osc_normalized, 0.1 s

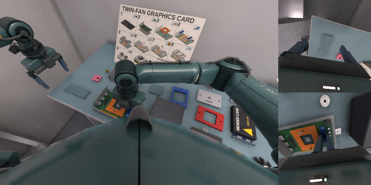R 331 38 38, 1 0 -100, -41 -91 0, 13. L 461 378 95, 0 0 -100, 92 -39 0, 108. Base. Head 0 54. Camera 102 0 474, 58 0 -81, 0 -100 0

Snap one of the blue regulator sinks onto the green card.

[0.000, 0.000, 0.000, 0.000, 0.000, 0.000, 0.50, 0.000, 0.000, 0.000, 0.000, 0.000, 0.000, -0.96, 0.000, 0.000, 0.000, 0.000, 0.000]
